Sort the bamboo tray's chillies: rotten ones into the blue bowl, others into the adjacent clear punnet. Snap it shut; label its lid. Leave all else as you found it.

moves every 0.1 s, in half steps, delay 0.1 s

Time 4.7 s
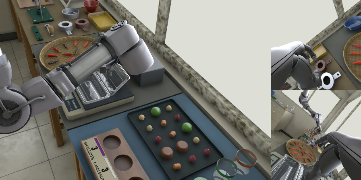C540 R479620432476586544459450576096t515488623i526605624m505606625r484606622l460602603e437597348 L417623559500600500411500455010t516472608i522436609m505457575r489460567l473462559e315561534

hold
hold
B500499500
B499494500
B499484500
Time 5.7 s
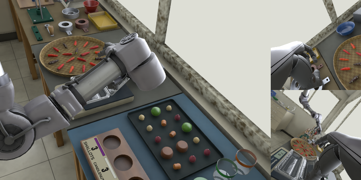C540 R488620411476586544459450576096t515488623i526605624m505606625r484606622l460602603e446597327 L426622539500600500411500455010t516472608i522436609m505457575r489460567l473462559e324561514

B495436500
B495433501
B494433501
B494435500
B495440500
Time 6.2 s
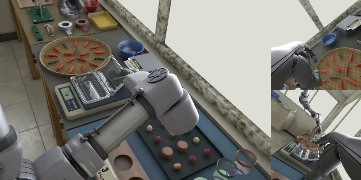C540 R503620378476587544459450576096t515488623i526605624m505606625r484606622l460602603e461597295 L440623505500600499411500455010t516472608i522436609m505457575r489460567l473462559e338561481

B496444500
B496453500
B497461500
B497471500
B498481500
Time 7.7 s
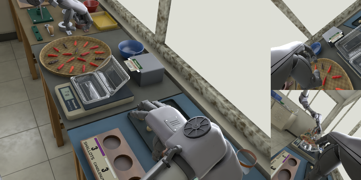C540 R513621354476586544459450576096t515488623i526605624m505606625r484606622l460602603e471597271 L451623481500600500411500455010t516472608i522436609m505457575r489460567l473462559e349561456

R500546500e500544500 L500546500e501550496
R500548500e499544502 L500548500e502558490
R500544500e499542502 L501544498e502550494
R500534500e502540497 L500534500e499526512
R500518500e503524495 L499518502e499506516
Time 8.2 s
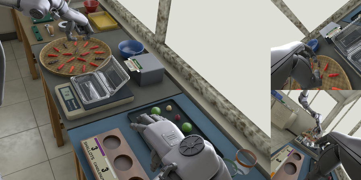C540 R513633354476586544459450576096t515488623i526605624m505606625r484606622l460602603e471610271 L451636481500600500411500455010t516472608i522436609m505457575r489460567l473462559e349575456

hold
hold
hold
hold
L500526500
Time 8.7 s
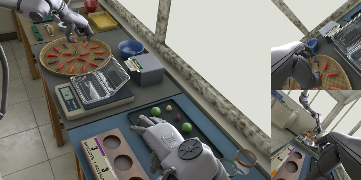C540 R513634354476586544459450576096t515488623i526605624m505606625r484606622l460602603e471611270 L451636481500600500411500455010t516472608i522436609m505457575r489460567l473462559e349574457

L498556499
L496590495
L495608497
L497596498
L497570498
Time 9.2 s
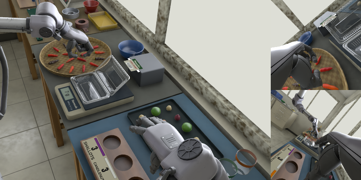C540 R513634354476587544459450576096t515488623i526605624m505606625r484606622l460602603e471611270 L450658481500600499411500455010t516472608i522436609m505457575r489460567l473462559e356599435

L498538499
L498512499
hold
hold
hold
hold
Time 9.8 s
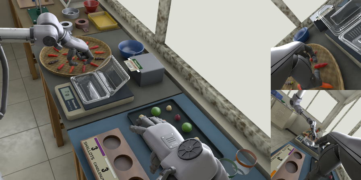C540 R513634354476586544459450576096t515488623i526605624m505606625r484606622l460602603e471611270 L450663481500600500411500455010t516472608i522436609m505457575r489460567l473462559e357602431

L510516510
L519530515
L516534509
L506530502503500500500
L500518500
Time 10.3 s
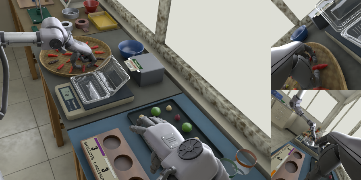C540 R513634354476586544459450576096t515488623i526605624m505606625r484606622l460602603e471611270 L452670483500600500411500455010t516472608i522436609m505457575r489460567l473462559e364606429

hold
hold
hold
Lt499499501i500499501
hold
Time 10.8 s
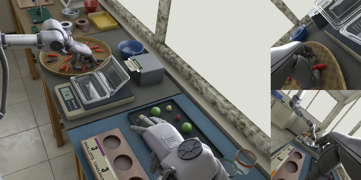C540 R513634354476586544459450576096t515488623i526605624m505606625r484606622l460602603e471611270 L453670483500600501411501455010t516472608i522436609m505457575r489460567l473462559e364606428

Lt500498501i500501501
L497500500t500496501i500504501
L497498500
L498498499t500497500i500505500
Lt500497500i500505500
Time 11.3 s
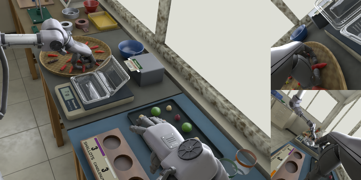C540 R513634354476586544459450576096t515488623i526605624m505606625r484606622l460602603e471611270 L452670483500600501411501455004t516467609i522441610m505457575r489460567l473462559e364606428

Li500505500
L500496500t499500500i500503500
L498484499t500499499i500502498m500500499r500500499
L498472499t501497498i500503497m500500497r500500497l500500497
L500466500
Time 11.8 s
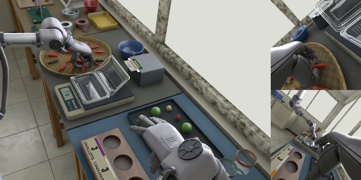C540 R513634354476586544459450576096t515488623i526605624m505606625r484606622l460602603e471611270 L452666483500600501411501455001t515467608i522444609m505457574r489460565l473462559e362605430

L502472501t501495498i500504498m500500497r500500497
L500486500i500504499m500500497r500500497l500500498
Lm500500497r500500497l500500498
L500500500m500500497r500500497l500500498
Lm500500497r500500497l500500498
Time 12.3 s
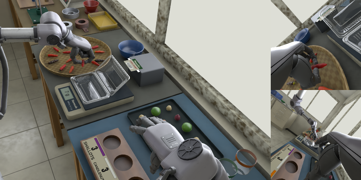C540 R513634354476586544459450576096t515488623i526605624m505606625r484606622l460602603e471611270 L452663483500600501411501455000t515466608i522445610m505457569r489460561l473462555e360603432

hold
Lm500500497r500499498l500499498
L500488493500508500500
L501468484500522500500
L504456466499538502500
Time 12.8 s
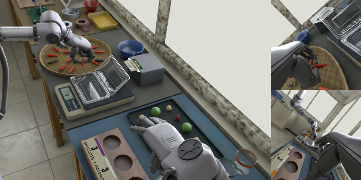C540 R513634354476586544459450576096t515488623i526605624m505606625r484606622l460602603e471611270 L453660481500600501408501462000t515466608i522445610m505456565r488459558l473461552e358601434

L507452444497552500500
L516466421498562499500
L525482405498566499500
L534496399497564500500
L538500400497564500500
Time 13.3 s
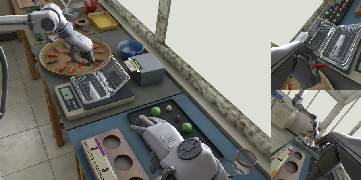C540 R513634354476586544459450576096t515488623i526605624m505606625r484606622l460602603e471611271 L457652460500600501401500515000t515466608i522445610m505456565r488459558l473461552e359601435

L540500401497566500500
L542498402497566500500
L538508412500560500500
L532522427500550500500t501497499m500499500r500499500l500499500
L518534454497530500500t500498499i500502499
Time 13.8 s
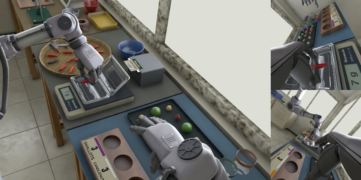C540 R513634354476587544459450576096t515488623i526605624m505606625r484606622l460602603e471611271 L467654436500600501424500565000t515466608i522445610m505456565r488459558l473461552e382616414

L507540480t500501500i500499500m500501500r500501500l500501500
L500530497499502502500m500501500r500501500l500501500
L500514500t500501500i500499500
Lt500501500i500499500
Lt500502500i500498500
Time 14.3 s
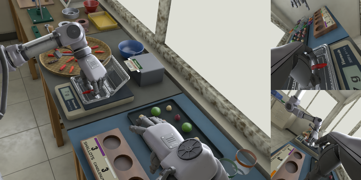C540 R513634354476586544459450576096t515488623i526605624m505606625r484606622l460602603e471611270 L468660434500600499428500569003t515468608i522443610m505457565r488459558l473461552e385617410

Lt500505500i500495500m500500502r500500501l500500501
Lt500504500i500495500m500500505r500501505l500501504
Lt500501500m500500506r500501506l500501505
L499490502i500498500m500500506r500501506l500501505
L497464508t501500500i500498500m500500504
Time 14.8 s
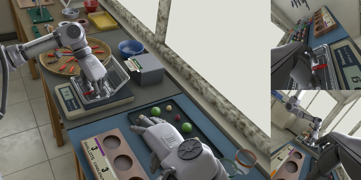C540 R513634354476586544459450576096t515488623i526605624m505606625r484606622l460602603e471611270 L468660434500600499427500569009t515471608i522438610m505457570r489460563l473462557e385617410

L492448526500504500500m500500503r500500502l500500502
L475464570500520500500t500501500
L459488611500534500500
L452498635500540500500
L452504635500540500500
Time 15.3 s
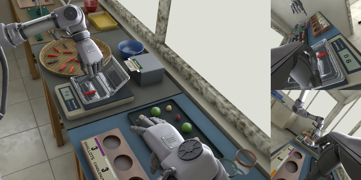C540 R513634354476586544459450576096t515488623i526605624m505606625r484606622l460602603e471611270 L460652455500600500444500583010t515472608i522436610m505457574r489460565l473463559e378607440

L453506630500540500500
L455512627500538500500
L454526629500540500500
L459538615500538500500
L470544581502530501500
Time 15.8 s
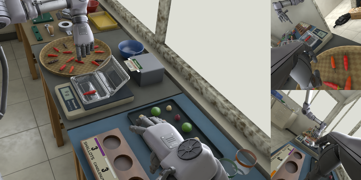C540 R513634354476586544459450576096t515488623i526605624m505606625r484606622l460602603e471611270 L448658489501600499477501597010t515472608i522436610m505457574r489460565l473463559e391597457

L480540552503522502500
L491524523
hold
hold
hold
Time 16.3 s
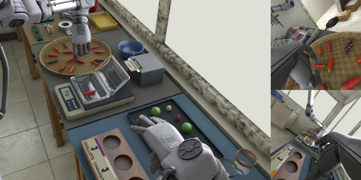C540 R513634354476586544459450576096t515488623i526605624m505606625r484606622l460602603e471611270 L445663496500600500486500599010t515472608i522436610m505457574r489460565l473463559e400597458

L501500498500500500500
L500500500
L501512491
L505526482t500499500i500501499
L504532481t500495500i499505499
